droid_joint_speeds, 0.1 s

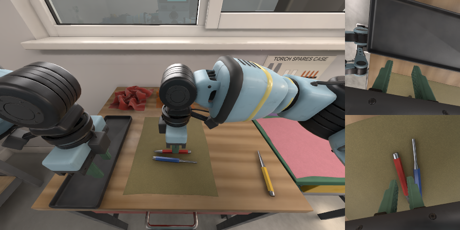R joints 132 16 -86 104 95 -94 0, 461 -10 823, 0 0 -100, -100 3 0, 18. L joints 144 48 -91 132 105 -91 -7, 388 179 851, 0 0 -100, 100 -1 0, 36. Torso joints 242. Base. Head 0 42. Camera 247 0 1148, 74 0 -67, 0 -100 0

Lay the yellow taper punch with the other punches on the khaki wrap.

[0.03, 0.04, 0.03, 0.05, 0.03, -0.03, 0.17, 0.84, 0.00, 0.00, 0.00, 0.00, 0.00, 0.00, 0.00, 0.67, 0.000, 0.000, 0.000, 0.00, 0.00, 0.00]
